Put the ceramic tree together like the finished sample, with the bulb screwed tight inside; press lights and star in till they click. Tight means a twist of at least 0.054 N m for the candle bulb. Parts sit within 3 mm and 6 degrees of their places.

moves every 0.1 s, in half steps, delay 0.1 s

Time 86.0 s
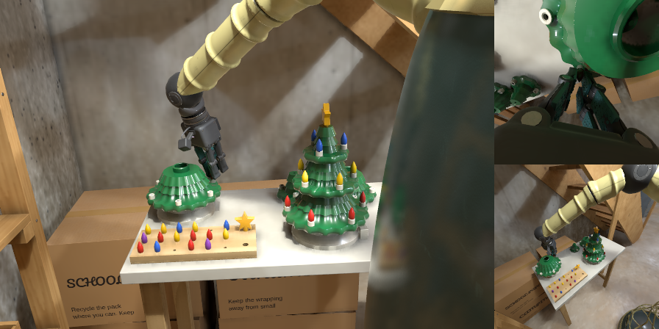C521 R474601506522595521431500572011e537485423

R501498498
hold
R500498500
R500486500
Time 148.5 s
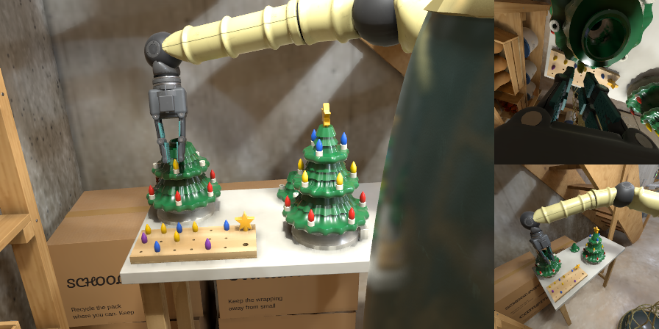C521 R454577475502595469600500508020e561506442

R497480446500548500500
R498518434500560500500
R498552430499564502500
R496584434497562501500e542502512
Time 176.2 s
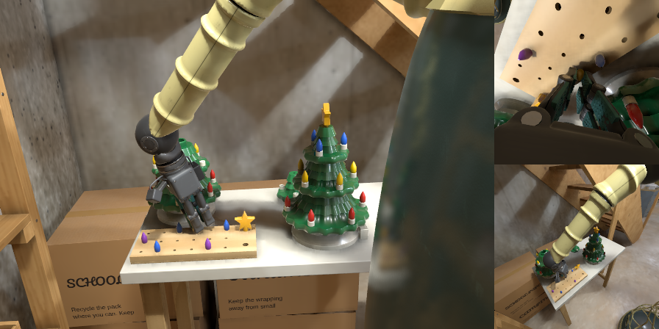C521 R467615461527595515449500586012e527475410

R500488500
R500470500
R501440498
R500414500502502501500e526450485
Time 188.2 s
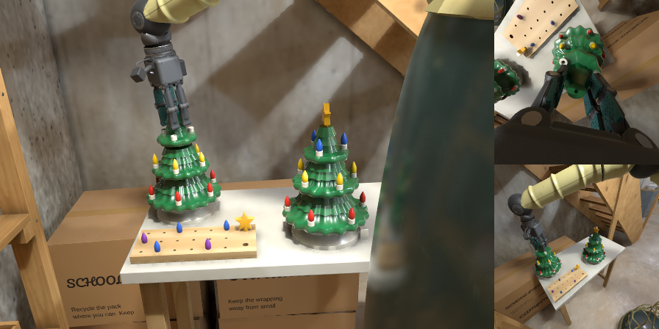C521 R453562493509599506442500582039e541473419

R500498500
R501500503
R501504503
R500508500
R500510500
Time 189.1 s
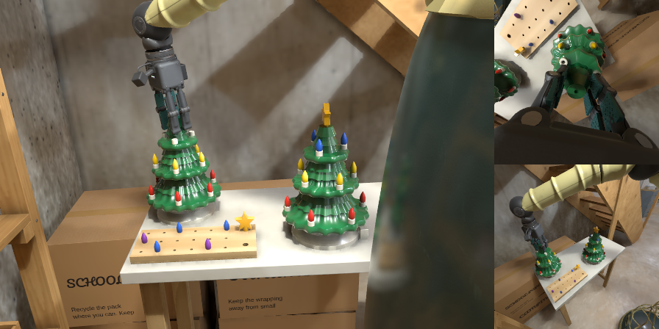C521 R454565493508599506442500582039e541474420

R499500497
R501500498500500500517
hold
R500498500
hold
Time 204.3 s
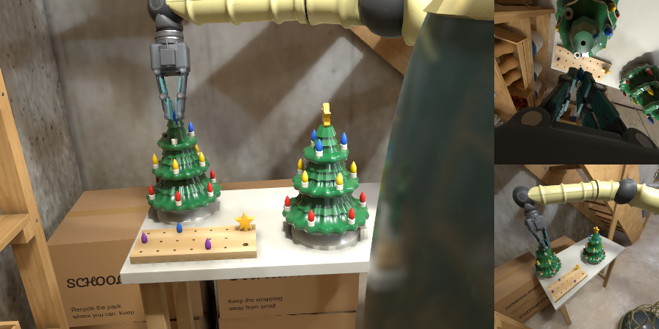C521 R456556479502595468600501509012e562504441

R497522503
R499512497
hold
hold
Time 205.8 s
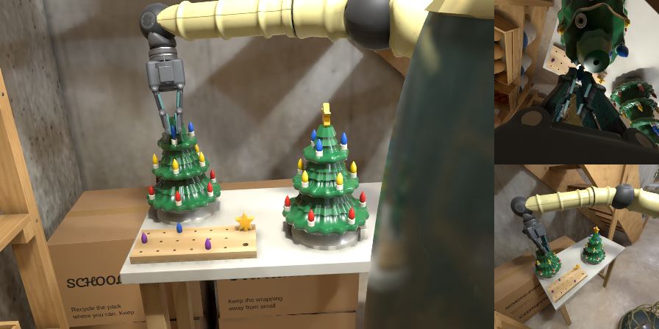C521 R454564480507595470598500521012e557508441

R498512499
R498514499
R500516500
R500516500
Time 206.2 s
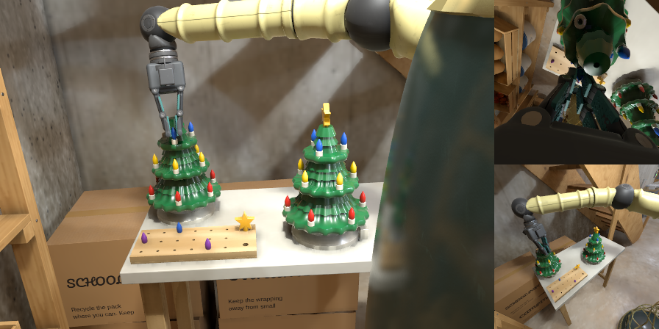C521 R454565480506595470598500521012e557508441

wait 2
R498508499
hold
R498506499
R500502500
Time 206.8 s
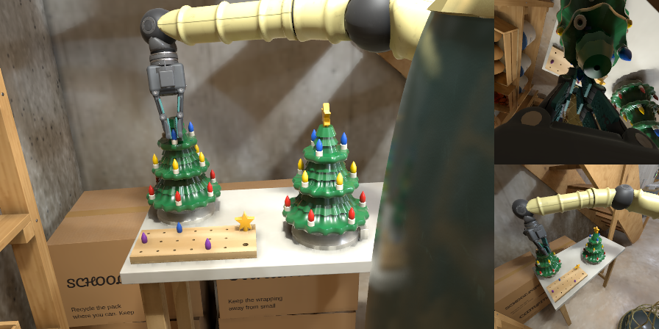C521 R454566480506595470598500521012e557509441

R500500500498500499510
R500500500500500500508
hold
R500498500
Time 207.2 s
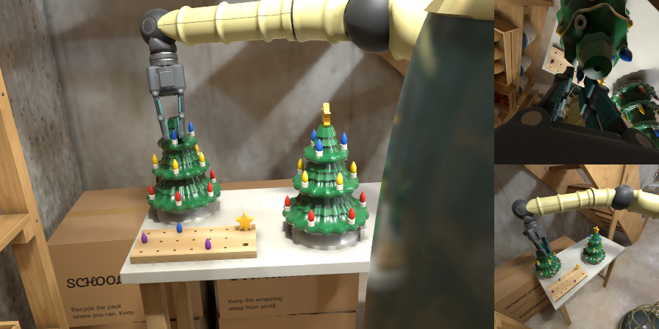C521 R454566480507595470598500521020e557509441

R498492499
R498480499
R499464496500504500500e503488499
R501450492500518500500e512482502
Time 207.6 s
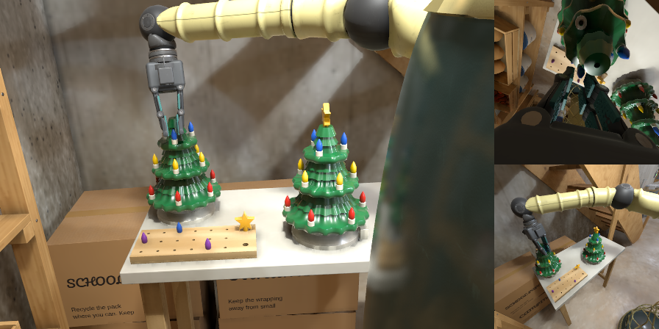C521 R454564480507595470598500521020e557508441

R499452485500538500500
R496468473500562500500
R494486467499580502500e568456512
R495500465499588502500e573448507
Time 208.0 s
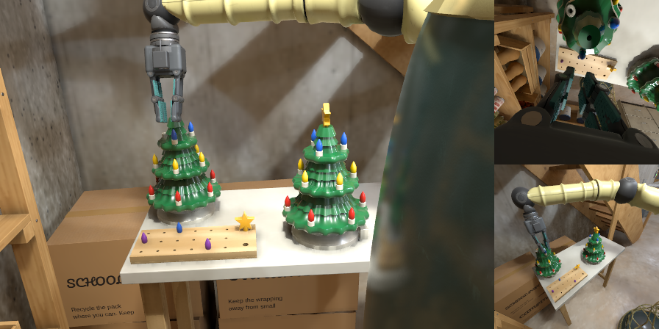C521 R453555476496595470599500486020e563502442

R497512463499592502500e572454507
R495530463499592502500
R495548465499592502500
R496564467499588502500e537466495
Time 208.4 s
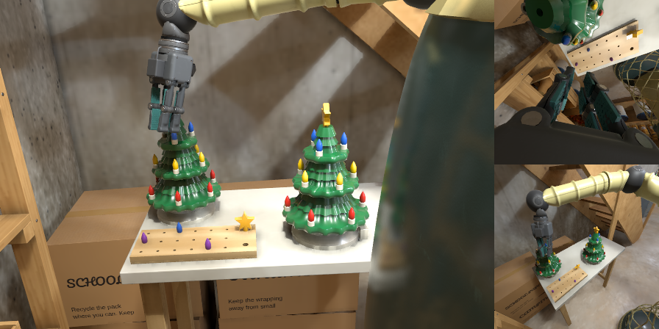C521 R452559468478595480568500426020e578492443

R496578467499584502500e519470494
R497600470499576502500
R497616476499562502500
R499624485499540502500e469512498
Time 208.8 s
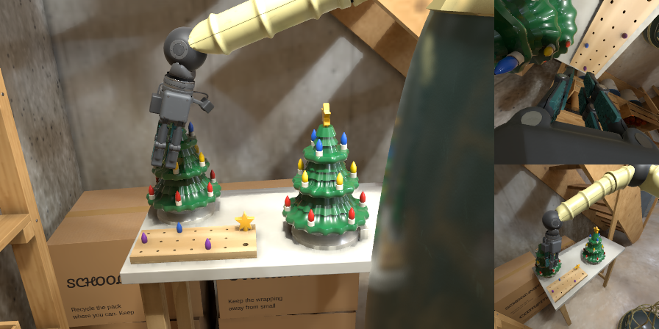C521 R451578461470595495515500401020e581485441

R498618493499520502500e470536507
R501600498e476540509
R501572498e483534507
R501540498e490520505
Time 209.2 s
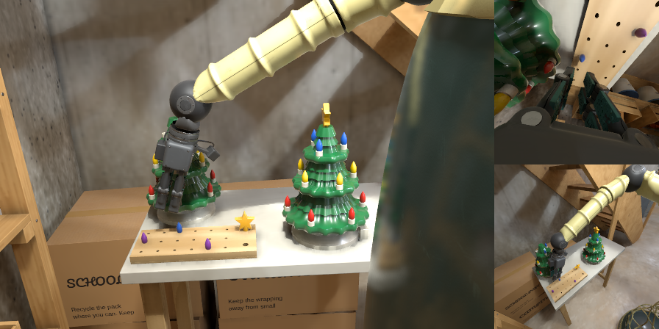C521 R451602460469595499500499400020e575490441

R501520498e495510503
R500506500e498500499
R500504500e498502499
Re500502500
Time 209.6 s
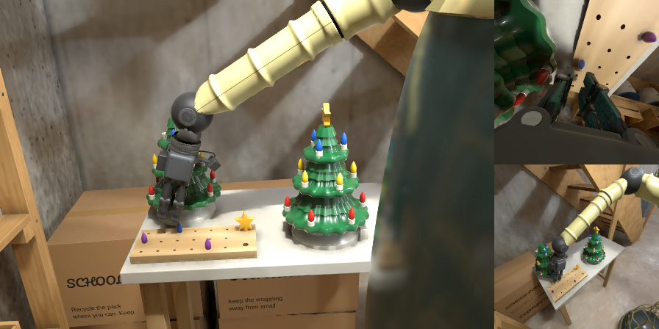C521 R451606460469595499501499400020e574493442

hold
hold
hold
R501500498
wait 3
R501512498
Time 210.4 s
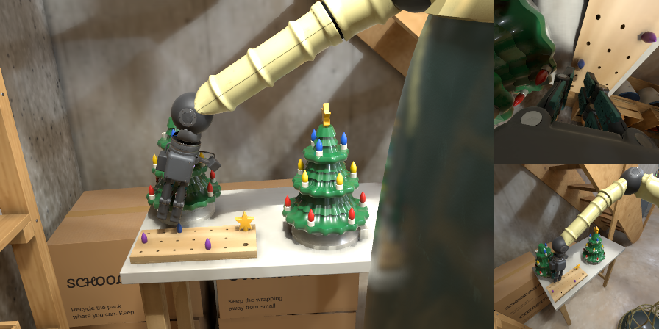C521 R451606460469595499501499400020e574493442

R501526498501500498500
R501534498
R501534498
R501524498
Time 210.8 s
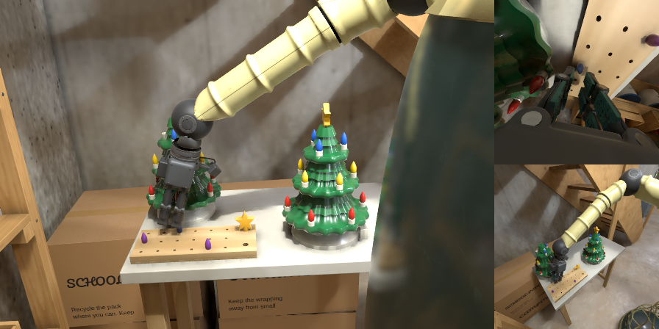C521 R451611460469595499501500400020e572495442

R500512500502500501480
hold
R500500500500500500500
R500500500
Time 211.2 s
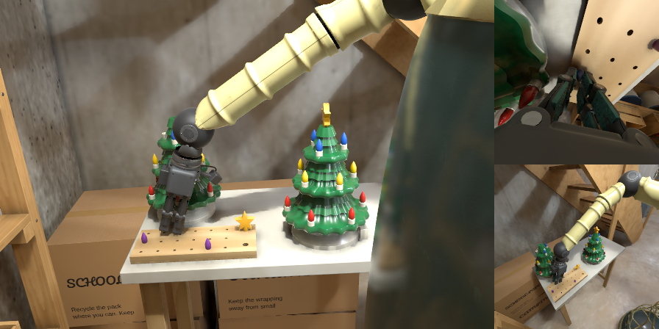C521 R451614460469595500501500400012e571496442

R500498500e505506504
R501486498
R500470500
R498440499
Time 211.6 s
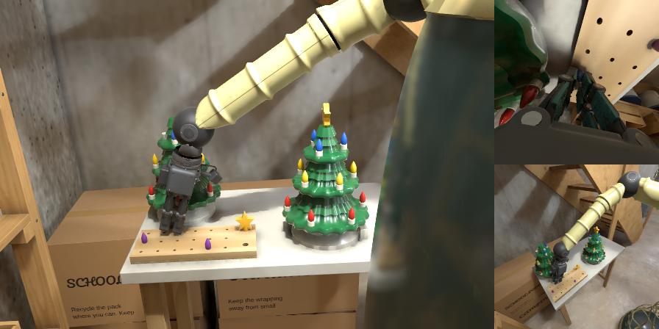C521 R452613460469595500501500400011e572496443

R499414497e521460492
R500390500e527450490
R496378505e526446485
R487374513498504499500e516450482
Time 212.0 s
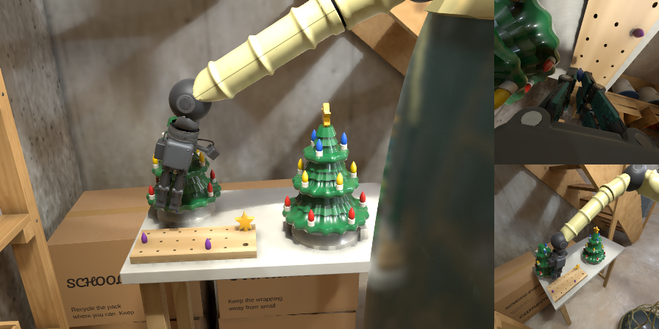C521 R451596460469595500501500400011e576487441

R478378522498506499500e504458482
R467384536500508500500e487466481
R459388550500510500500e473476481
R457400562500514500500e461488483
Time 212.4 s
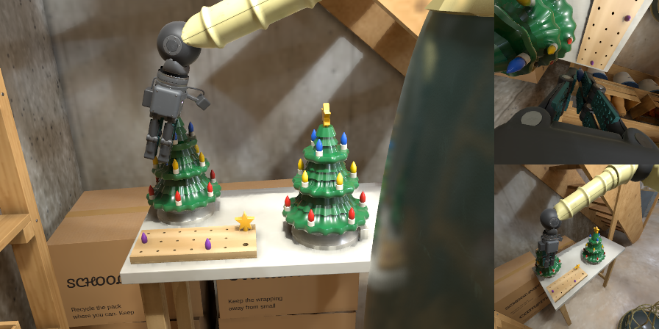C521 R447569465469595501497500400011e577478437

R460412577502516501500e454496485
R477442589502518501500e460510493
R495474599502518501500
R510508598502518501500
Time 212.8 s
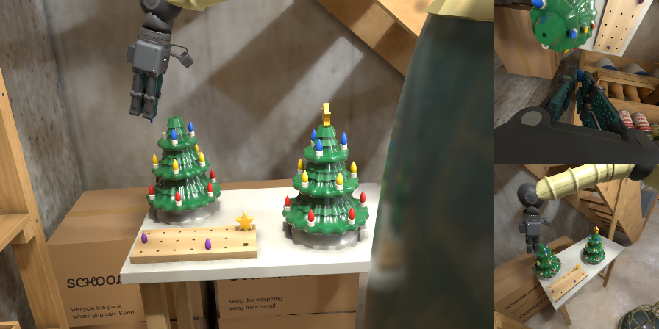C521 R440551478470595503487499401011e568477434

R515534583502514501500
R511548550502510501500
R506552521
R503536505
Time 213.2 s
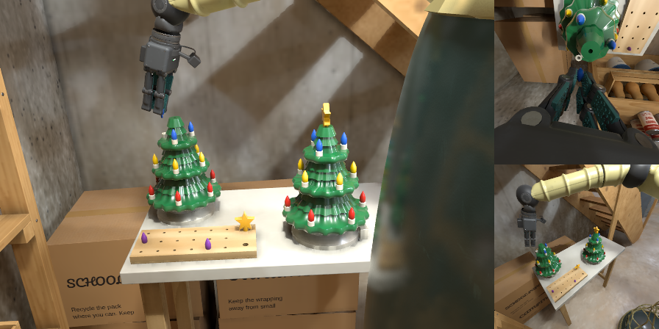C521 R442555498470595507476499403011e564484436

R500518500
R500508500
R500506500
hold
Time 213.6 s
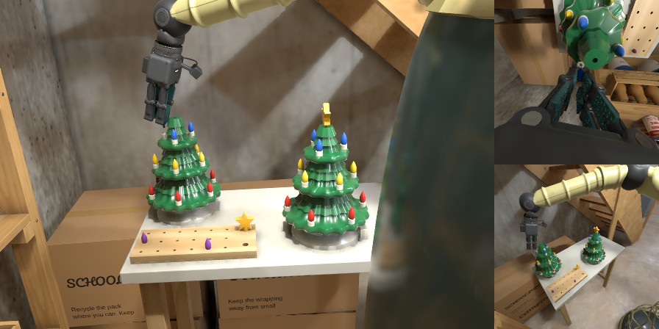C521 R442561498470595508475500403011e564486437

hold
hold
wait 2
R500502500
R498506499e503510505
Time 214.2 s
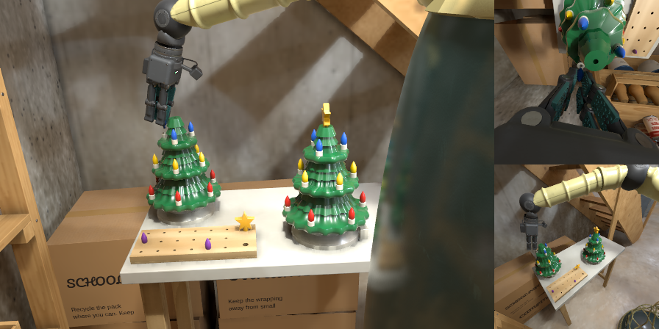C521 R442561499470595508475500403011e564486437

R498510499
R498512499
R499510497
R499510497
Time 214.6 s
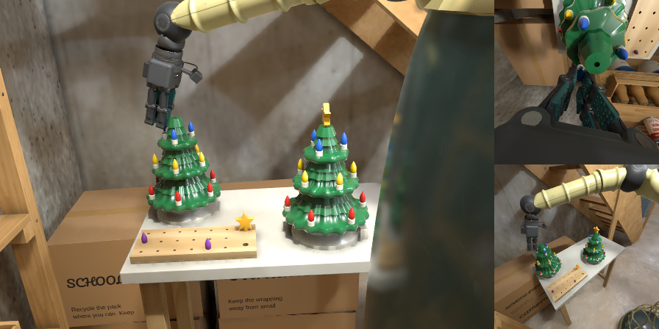C521 R442563499470595508475500403011e564488438

R500510500
R500512500
R500516500
R500518500
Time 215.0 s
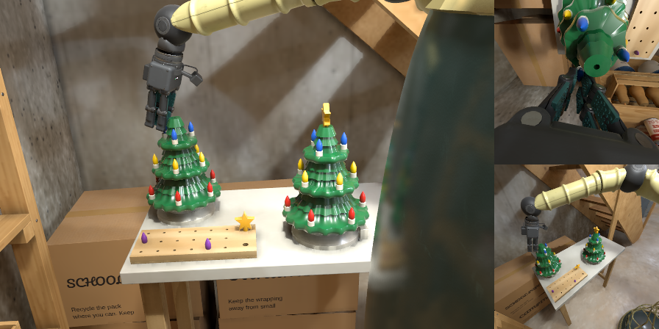C521 R442565498470595508475500403011e564489438

R500516500
hold
hold
hold
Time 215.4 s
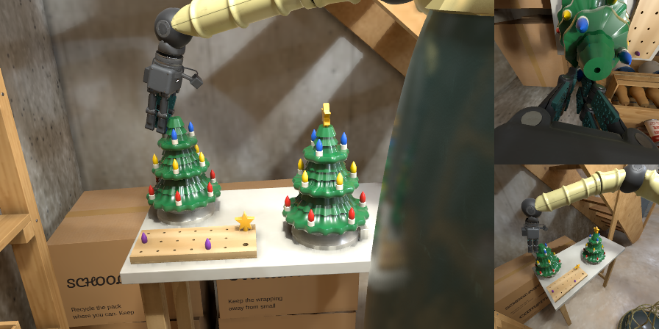C521 R442566498470595508475500403011e564489438

R500504500
R500500500500500500510
R500500500500500500508
hold
R499498497
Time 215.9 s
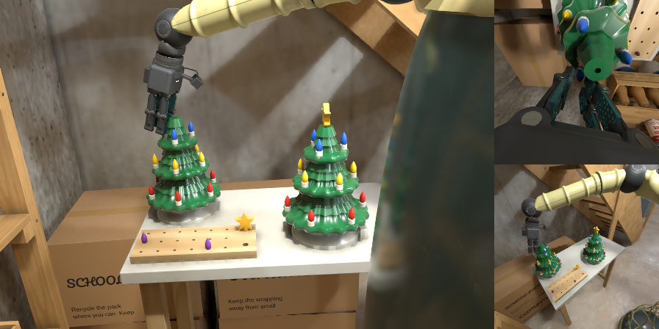C521 R442566499470595508475500403019e564489438

R499496497
R500486500
R500470500
R501442498
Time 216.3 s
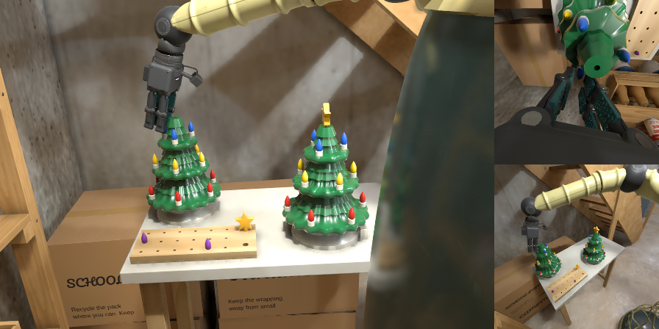C521 R442564499470595508475500403019e564489438

R504420493501500498510e508468488
R521418482499496496500
R542436467498494493500
R568462446497490489500
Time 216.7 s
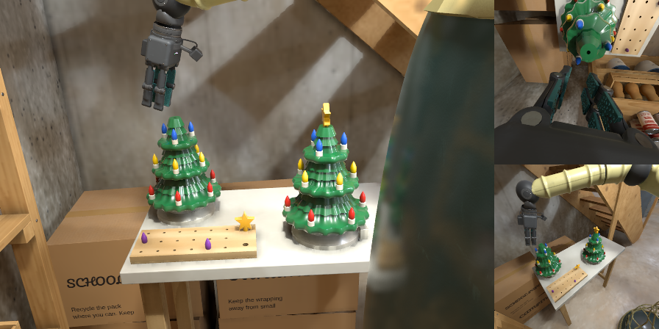C521 R445549496472596507477500403029e566482436

R588488430497488484500
R592520425495486484500e578462498
R588548430495486484500e570482504
R579576438497488484500e554496507
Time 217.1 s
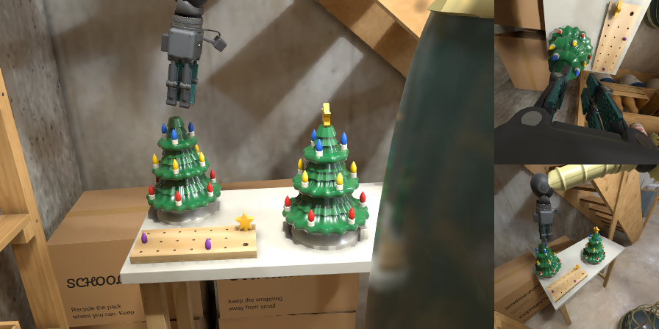C521 R463549481481598503486501401030e582470434

R571590443497490484500e541504509
R564602447496490486500e530512512
R557606454497492489500e521518513
R554608457497492489500e513522513
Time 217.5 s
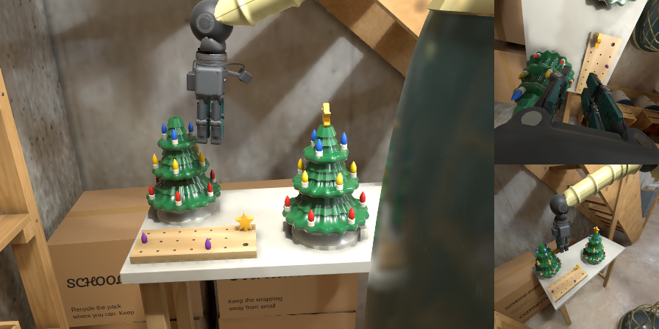C521 R478568469491600501493501400030e592470435

R552608458499492489500e506524513
R547604461499492491500
R541594465498494493500
R531578476500496494500e494524511
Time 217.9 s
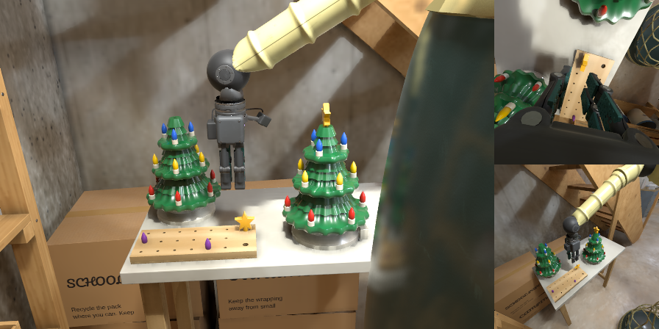C521 R489592460498600500499500400030e594475438

R519556487
R506532494
R501514496
R501506498
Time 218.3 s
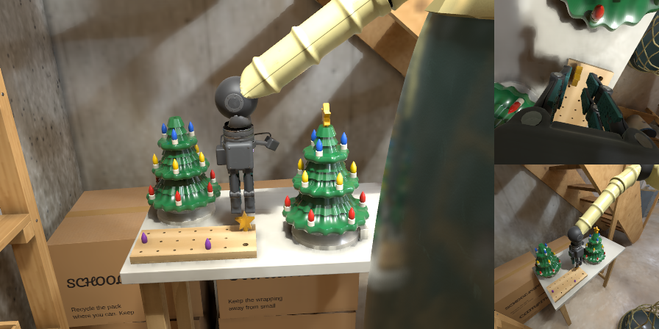C521 R492602458500600500500500400030e593479440

hold
hold
R500500500
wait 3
R498516499
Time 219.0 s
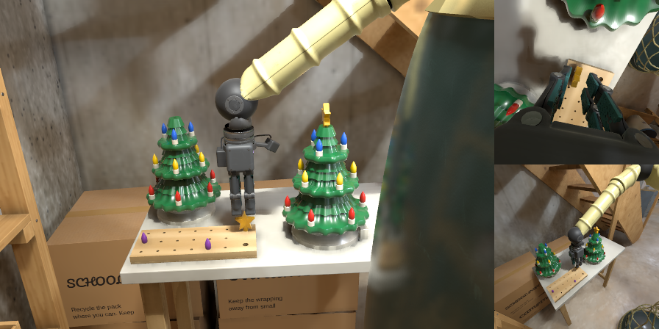C521 R492603458500600500500500400030e592479440

R496532499498498499500
R496542499
R497540501500500500500
R500528500e492518506
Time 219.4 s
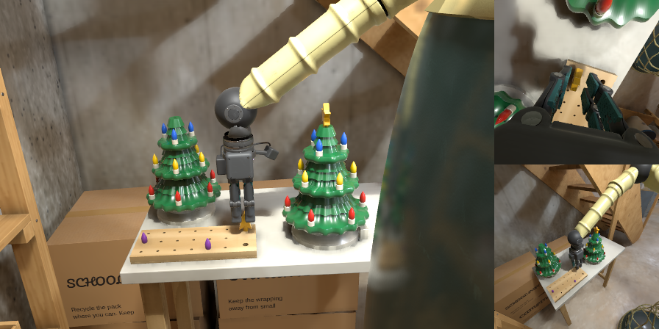C521 R492609458500600499501499400030e590482441

R500514500502500501470e499510504
hold
R500500500500500500500
hold
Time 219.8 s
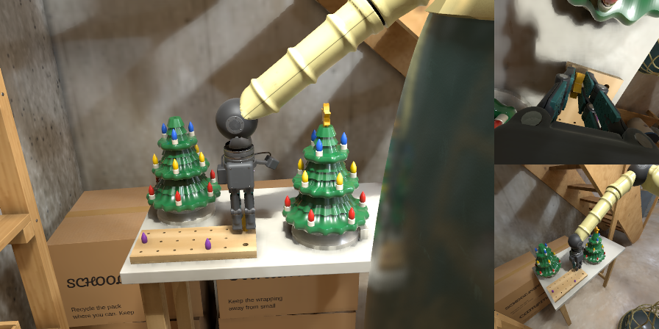C521 R492613458500600500501500400011e589485442

R498498499
R499486497
R498468499
R494440504e513474492
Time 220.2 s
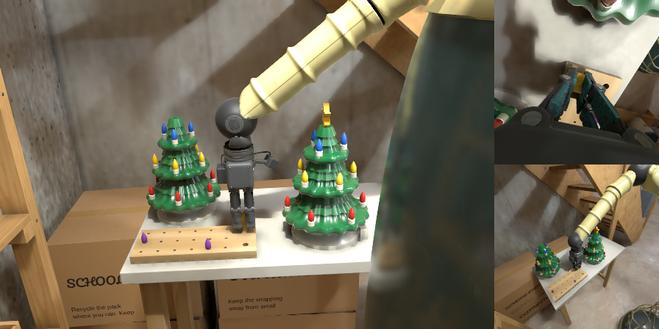C521 R492612458500600500501500400011e589484442

R486412512e516468489
R474394521e507462484
R466386527e498462480
R461382529e492464480
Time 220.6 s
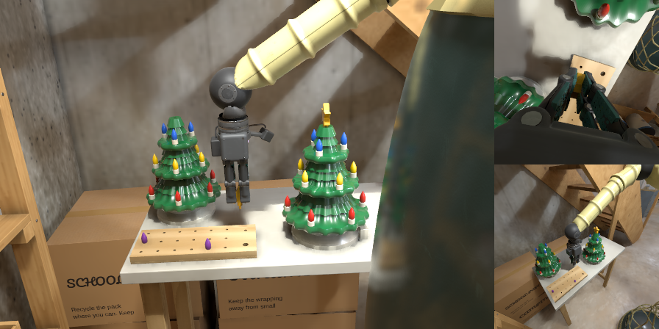C521 R489594461500600500501500400011e592477439

R460380531e487468481
R459382535e480472483
R456384538e472476482
R451390541e459480483
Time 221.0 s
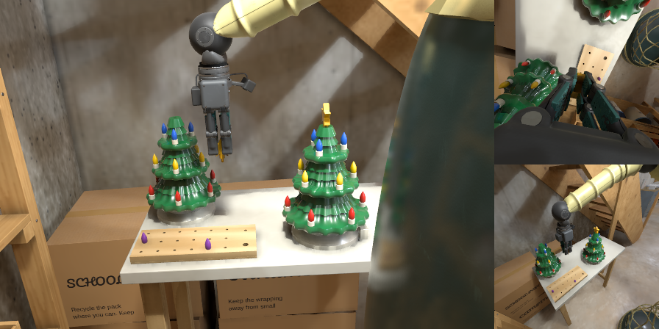C521 R480568468500600500501500400011e589470435

R443396547e446490485
R431412555e427504487
R424438564503502499500e409524489
R416476569
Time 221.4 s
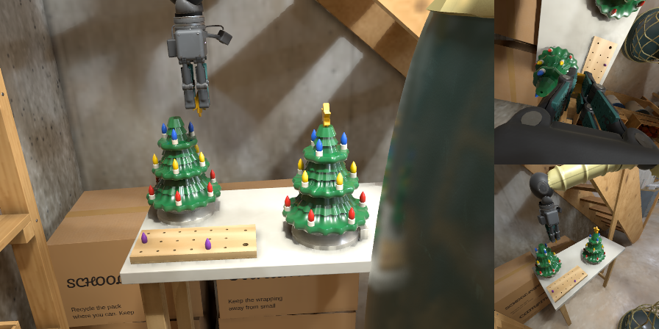C521 R468546478500600499501499400011e578468432

R419508568
R437528551
R462534534
R484526516
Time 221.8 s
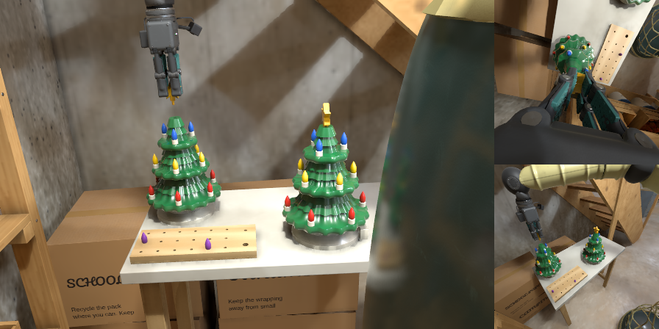C521 R452545492501600499500499400011e556479430

R496516505
R500510500
hold
hold
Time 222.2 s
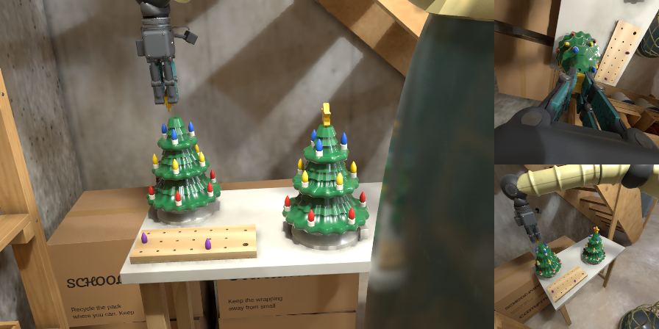C521 R450549493500600500500500400011e552482430

hold
R500500500
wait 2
R503500499
R505504497
R509506499
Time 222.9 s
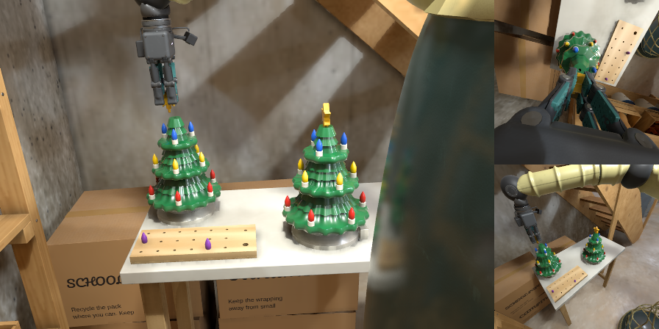C521 R450549494500600500500500400011e553483430

R509506497
R509504497
R509504497
R507508498
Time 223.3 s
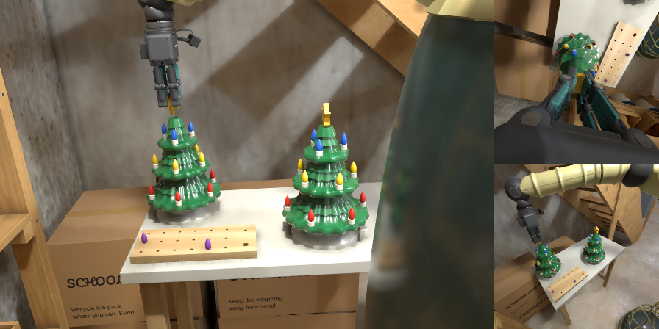C521 R452550493500600500500500400011e555482431

R503510499
R500510500
R500510500e504510508
R500512500
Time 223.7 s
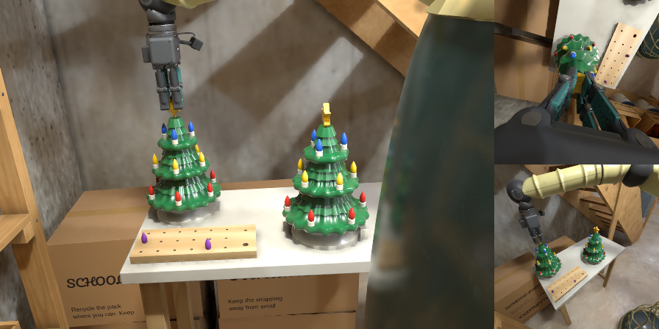C521 R453552493500600500500500400011e556482432

R500514500
R500512500
R499508497
hold
